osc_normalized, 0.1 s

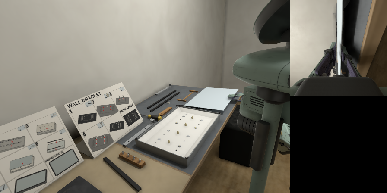R 710 -392 38, 86 50 -11, -9 -5 -99, 14. Base. Camera -188 630 548, 88 -33 -34, -38 -92 -9

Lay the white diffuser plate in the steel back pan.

[0.000, 0.000, 0.000, 0.000, 0.000, 0.000, 0.77, 0.000, 0.000, 0.000]
